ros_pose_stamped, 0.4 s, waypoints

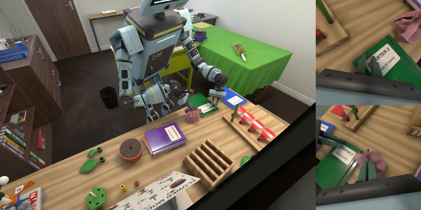R 473 -92 87, 59 27 -76, 43 -90 1, 4. L 547 75 32, 23 -57 -79, -93 -37 0, 15. Base. Camera 819 -727 796, -53 49 -69, 71 71 -4
right_pose: {position: {x: 0.4728, y: -0.0918, z: 0.0874}, orientation: {x: -0.915, y: -0.206, z: -0.339, w: 0.071}}
right_gripper: {position: 0.0036}
left_pose: {position: {x: 0.5471, y: 0.0746, z: 0.0316}, orientation: {x: 0.782, y: -0.532, z: 0.270, w: 0.183}}
left_gripper: {position: 0.0152}
base: {forward: 0.0000, left: 0.0000, turn_left: 0.000}

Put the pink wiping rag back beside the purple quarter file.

right_pose: {position: {x: 0.4935, y: -0.1658, z: 0.0502}, orientation: {x: -0.932, y: -0.129, z: -0.335, w: 0.042}}
right_gripper: {position: 0.0052}
left_pose: {position: {x: 0.5470, y: 0.0747, z: 0.0286}, orientation: {x: 0.783, y: -0.532, z: 0.267, w: 0.182}}
